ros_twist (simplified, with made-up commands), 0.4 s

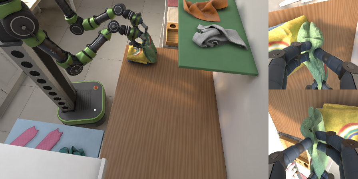R 626 -13 985, 56 -1 -83, -81 22 -55, 3, tips 0 -10 142, 12 11 145, -12 10 145. L 653 97 984, 51 -25 -83, 70 -43 56, 4, tips 0 10 143, 12 -10 145, -12 -11 145. Base. Camera 488 -829 1766, 5 51 -86, 100 -10 0

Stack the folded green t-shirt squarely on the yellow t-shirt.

right_twist: {linear: {x: -0.056, y: 0.015, z: -0.033}, angular: {x: -0.02, y: -0.11, z: 0.00}}
right_gripper: {position: 0.000}
right_thumb: {thumb_x: 0.000, thumb_y: 0.000, thumb_z: 0.000}
right_index: {index_x: 0.000, index_y: 0.000, index_z: 0.000}
right_middle: {middle_x: 0.000, middle_y: 0.000, middle_z: 0.000}
left_twist: {linear: {x: -0.057, y: 0.012, z: -0.034}, angular: {x: -0.03, y: -0.11, z: -0.01}}
left_gripper: {position: 0.000}
left_thumb: {thumb_x: 0.000, thumb_y: 0.000, thumb_z: 0.000}
left_index: {index_x: 0.000, index_y: 0.000, index_z: 0.000}
left_middle: {middle_x: 0.000, middle_y: 0.000, middle_z: 0.000}
cmd_vel: {linear: {x: 0.000, y: 0.000}, angular: {z: 0.000}}
